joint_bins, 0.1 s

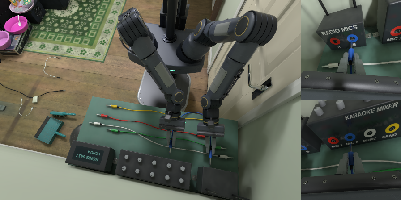R joints -34 63 4 86 67 -38 130, 611 128 61, 80 13 -58, 4 -98 -17, 13. L joints 2 39 -10 112 18 -37 132, 604 308 61, 83 22 -51, 4 -94 -34, 13. Torso joints 486. Base. Camera 752 93 859, -38 -12 -92, -23 97 -4

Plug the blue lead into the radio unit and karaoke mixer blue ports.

128 128 128 128 128 128 128 0 128 128 128 128 128 128 128 0 128 128 128 128
